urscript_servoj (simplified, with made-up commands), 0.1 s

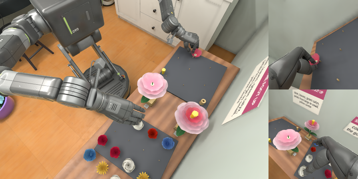R joints -61 145 75 76 116 -51 18, 624 -100 224, -14 31 -94, 91 41 0, 96, tips 15 -12 123, 21 106 124, 4 106 125, -13 107 122, -28 104 102. L joints 57 74 -63 112 18 -67 84, 540 446 36, 29 18 -94, -81 -48 -34, 0, tips 15 -38 124, 17 -52 126, 7 -44 70, -10 -40 62, -21 -39 56. Torso joints 199. Base. Camera 806 -193 747, -38 26 -89, 64 77 -5
right: servoj([-1.0654, 2.5372, 1.3114, 1.3191, 2.0182, -0.8923, 0.3226])
right: rq_move(0)
right: set_thumb([0.015, -0.012, 0.123])
right: set_index([0.021, 0.106, 0.124])
right: set_middle([0.004, 0.106, 0.125])
right: set_ring([-0.013, 0.107, 0.122])
right: set_little([-0.028, 0.104, 0.102])
left: servoj([1.0011, 1.2900, -1.0983, 1.9526, 0.3170, -1.1739, 1.4581])
left: rq_move(255)
left: set_thumb([0.015, -0.038, 0.124])
left: set_index([0.017, -0.052, 0.126])
left: set_middle([0.007, -0.044, 0.070])
left: set_ring([-0.010, -0.040, 0.062])
left: set_little([-0.021, -0.039, 0.056])
set_torso([0.199])
set_base([0.000, 0.000, 0.0000])

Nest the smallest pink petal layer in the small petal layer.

left: servoj([1.0149, 1.2957, -1.0891, 1.9629, 0.3386, -1.1827, 1.4386])
left: set_thumb([0.015, -0.043, 0.123])
left: set_index([0.018, -0.048, 0.125])
left: set_ring([-0.010, -0.041, 0.061])
left: set_little([-0.021, -0.040, 0.056])
set_base([0.000, 0.000, 0.0001])
